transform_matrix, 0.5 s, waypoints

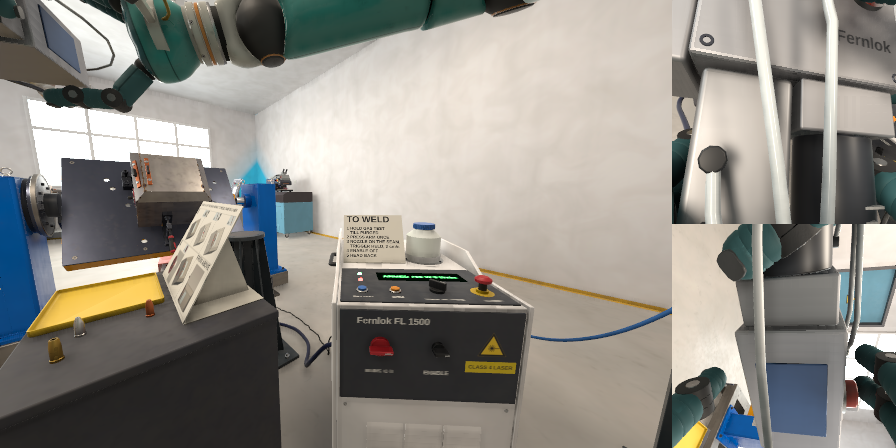R 531 171 1097, 7 97 -23, 1 23 97, 90, tips 0 -50 146, 12 58 150, -12 56 147. L 448 196 1080, 53 -21 -82, 9 -95 31, 71, tips 0 51 144, 12 -39 146, -12 -36 145. Base. Head -20 8. Camera 181 -31 945, 93 -34 -14, -34 -94 0
right matrix: -0.998 0.014 0.067 0.531 0.069 0.230 0.971 0.171 -0.002 0.973 -0.231 1.097; gripper: 0.090; thumb: 0.000 -0.050 0.146; index: 0.012 0.058 0.150; middle: -0.012 0.056 0.147
left matrix: 0.843 0.094 0.529 0.448 0.240 -0.947 -0.215 0.196 0.481 0.308 -0.821 1.080; gripper: 0.071; thumb: 0.000 0.051 0.144; index: 0.012 -0.039 0.146; middle: -0.012 -0.036 0.145
base: 0.000 0.000 0.000
head: -0.350 0.140

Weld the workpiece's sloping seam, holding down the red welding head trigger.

right matrix: -0.998 0.013 0.069 0.530 0.071 0.232 0.970 0.169 -0.003 0.973 -0.232 1.097; gripper: 0.091; thumb: 0.000 -0.055 0.145; index: 0.012 0.053 0.150
left matrix: 0.846 0.096 0.525 0.445 0.236 -0.950 -0.206 0.197 0.479 0.298 -0.826 1.086; gripper: 0.056; thumb: 0.000 0.023 0.142; index: 0.012 -0.016 0.142; middle: -0.012 -0.015 0.142
